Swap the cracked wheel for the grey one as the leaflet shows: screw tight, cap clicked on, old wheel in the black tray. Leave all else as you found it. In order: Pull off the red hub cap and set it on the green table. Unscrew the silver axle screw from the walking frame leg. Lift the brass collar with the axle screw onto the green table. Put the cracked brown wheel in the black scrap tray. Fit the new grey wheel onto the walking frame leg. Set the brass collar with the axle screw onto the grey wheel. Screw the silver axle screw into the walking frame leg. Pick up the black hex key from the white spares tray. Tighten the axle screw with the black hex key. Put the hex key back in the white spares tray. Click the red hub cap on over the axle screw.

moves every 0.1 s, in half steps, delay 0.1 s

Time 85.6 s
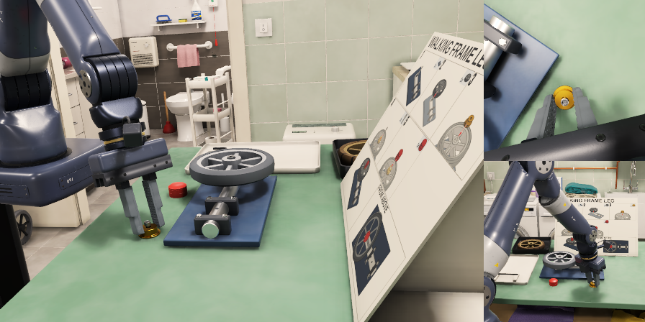C517 R462577413518596479425500434025e415457467

hold
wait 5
R497480503
R499454501
R500426500
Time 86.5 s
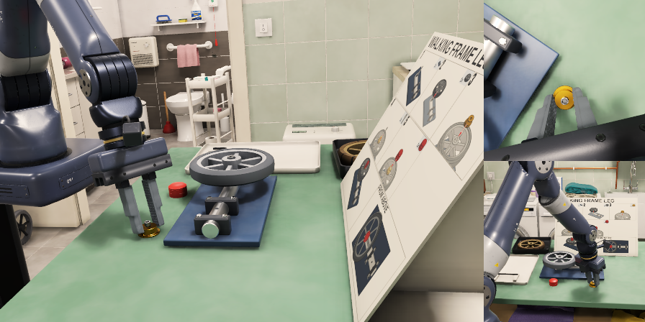C517 R462574413518596479425500434025e413454469

R503410503
R518408519500494500500
R537424540500488500500
R559456557500482500500
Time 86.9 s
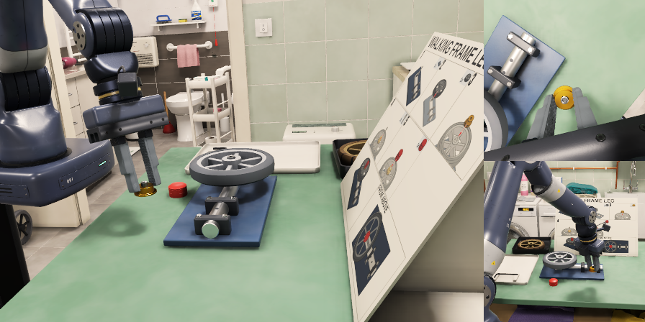C517 R465555416519596480427500432025e408448479

R571488571500478500500
R576504577501476499500
R576504577501476499500
R572504572500476500500
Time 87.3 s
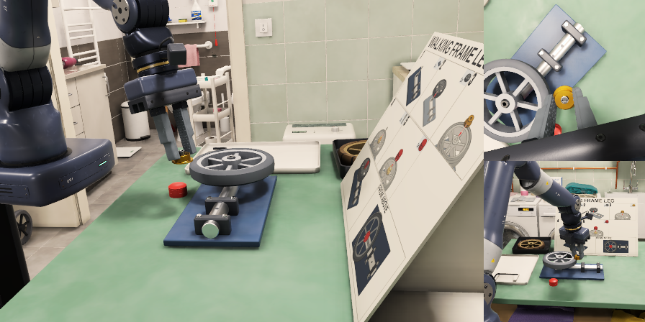C517 R481553431522596483439500421025e413448484

R565504565500478500500
R549504550501484499500
R530502532500490497500
R514500515
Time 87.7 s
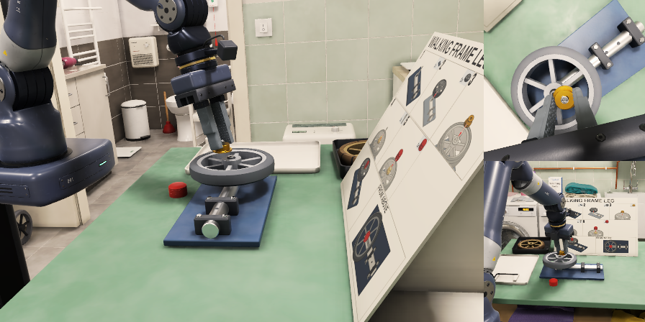C517 R494554444524596486451500413025e419450487

hold
hold
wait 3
R499498499
hold
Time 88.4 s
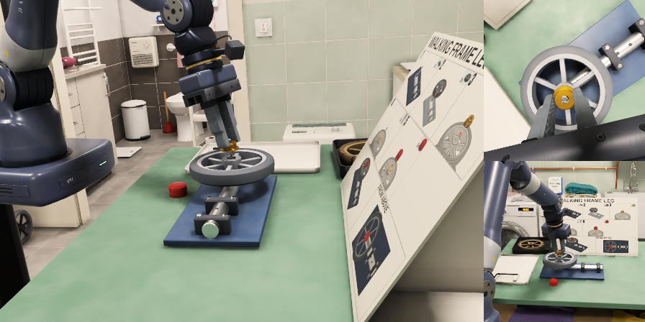C517 R495554445525596486452500412025e419450487

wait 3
R500502500
R501506501
R501508501
R500508500
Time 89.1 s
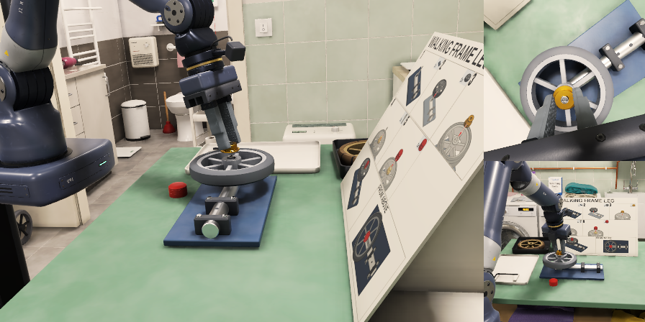C517 R495555445525596486452500413025e420451487

R499508499
R497508500
R497508500
R499508501
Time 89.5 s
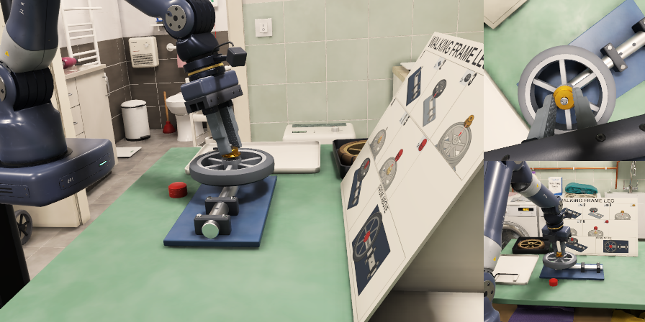C517 R495557445525596486452500413025e421451486

R499508501
R497506500
hold
hold
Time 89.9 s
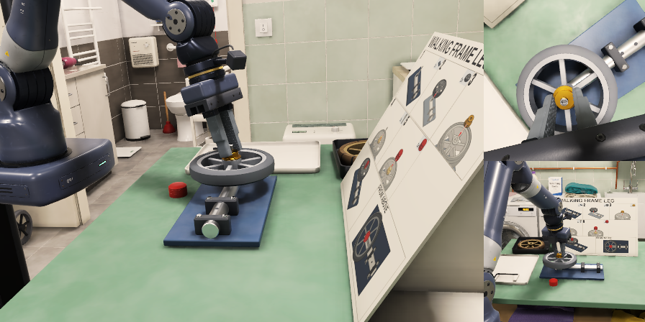C517 R495558445525596486452500412025e421451486

R500498500500500500500
hold
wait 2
R499500499500500500511
hold
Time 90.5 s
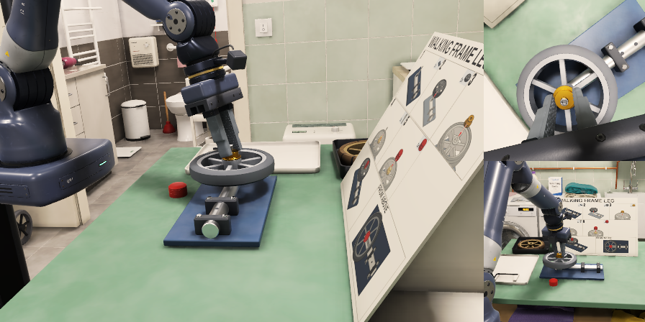C517 R495558445525596486452500413025e421451486

hold
R499498501
R499498501501492501500
R497500503500476506500
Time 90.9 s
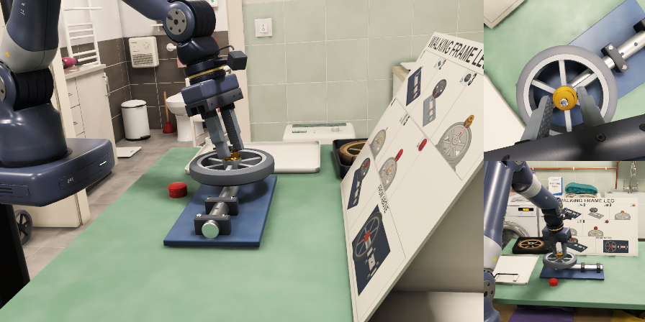C517 R496558445525596487452500412036e421452486

R499500501500458508500
R499494501498436513500
R499488501498422515500
R499488501498416515500
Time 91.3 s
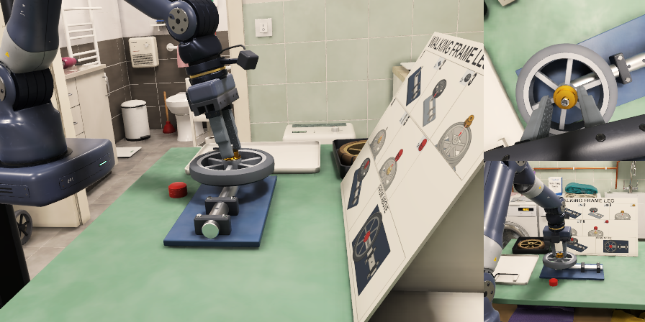C517 R495557445520598494489496401036e423453484

R499488501498414515500
R497486500498412518500
R497486500498412518488
R499488499497412517500
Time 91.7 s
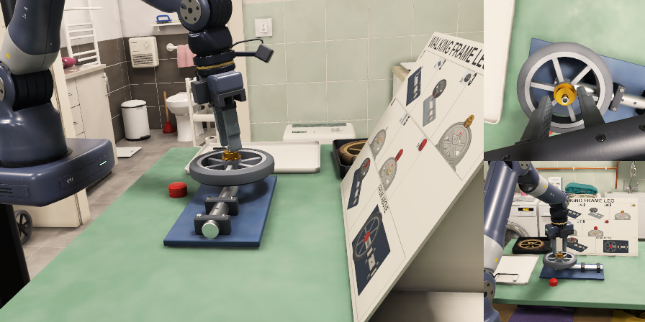C517 R495554445508600501552497414036e426456482

R497490497497412514500
R499494499498412507500
R497498500501412501500
R497500500503410497500
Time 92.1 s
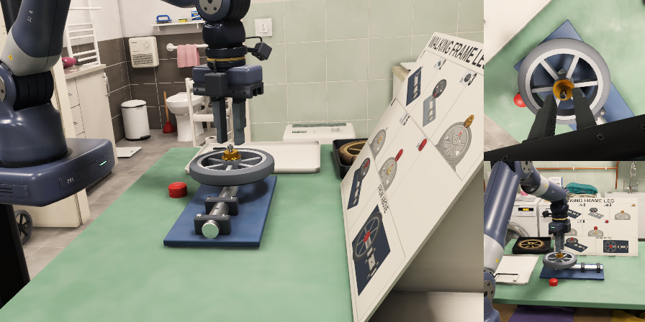C517 R495553445499600500593501464024e429458482

R497498500503410497500
R497498500501410499500
R499498501501412499500
R500500500501418499500
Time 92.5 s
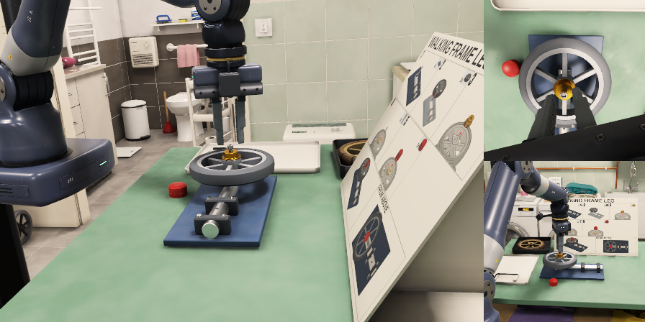C517 R495553445499600500595501531024e429458482

R500498500501428499500
R497498500501448499500
R497498500501466499500
hold
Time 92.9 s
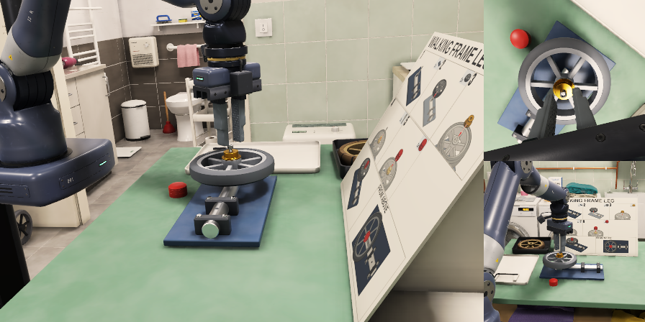C517 R495553445499600500570500571024e429458482

R499500501500496500500
hold
hold
R496508501499502499493
